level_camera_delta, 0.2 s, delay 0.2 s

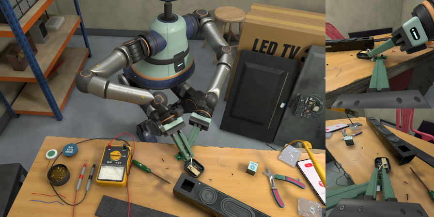R 94 764 469, 48 54 -69, -82 -2 -57, 11. L 97 779 518, -45 21 -87, -89 -1 46, 0. Camera 1521, 0 74 68, 100 0 0

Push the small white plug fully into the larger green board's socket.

R499501501494496493496 L500506500502500499501
